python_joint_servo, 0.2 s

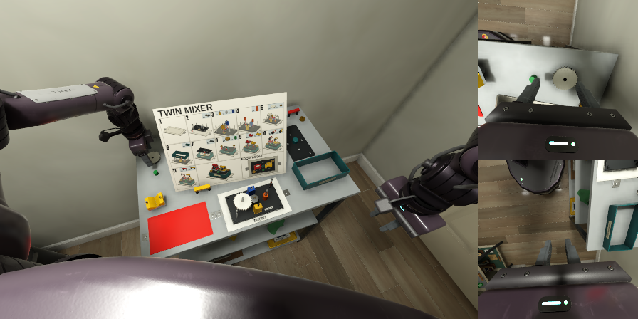R joints 120 78 -126 132 -81 0 25, 340 -303 191, 0 0 -100, 89 46 0, 26. L joints 89 52 -122 68 -59 11 47, 523 427 51, -1 0 -100, 89 46 -1, 74. Torso joints 841. Base. Head 9 56. Camera 127 12 690, 56 9 -83, 16 -99 0
right.servo_j([2.093, 1.353, -2.198, 2.302, -1.409, -0.003, 0.437])
right.gripper.move(0.026)
left.servo_j([1.547, 0.903, -2.121, 1.185, -1.033, 0.192, 0.817])
left.gripper.move(0.074)
torso.move(0.841)
base.move(0.000, 0.000, 0.000)
head.move(0.160, 0.969)

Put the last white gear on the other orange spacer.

right.servo_j([2.094, 1.355, -2.198, 2.305, -1.410, -0.003, 0.437])
left.servo_j([1.525, 0.860, -2.122, 1.098, -1.022, 0.224, 0.791])
head.move(0.157, 0.969)
